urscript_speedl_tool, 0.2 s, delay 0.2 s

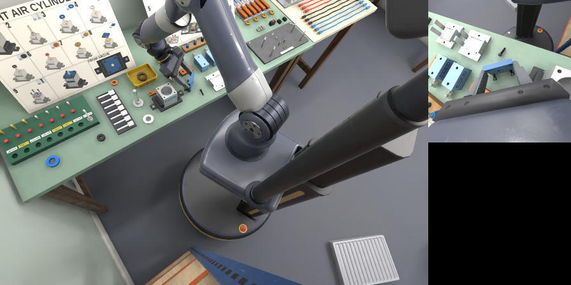R -1 763 595, 66 74 -17, -24 0 -97, 57. Base. Camera 1608, 12 91 39, 99 -13 0

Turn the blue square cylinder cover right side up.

speedl(in_tool([0.019, -0.003, -0.012, -0.03, -0.43, 0.03]), a=5)
rq_move(144)
set_base([0.000, 0.000, 0.00])
